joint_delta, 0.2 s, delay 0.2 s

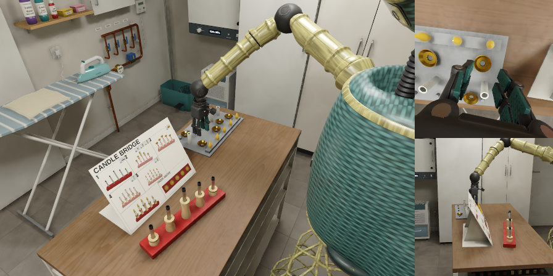R joints 113 35 35 94 -69 -51 52, 788 -286 115, 0 -1 -100, 18 98 -1, 48. Torso joints 803. Base. Camera 142 716 947, 42 -69 -60, -86 -51 -1

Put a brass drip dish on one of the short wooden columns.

R495497497495497507500500 B500500500
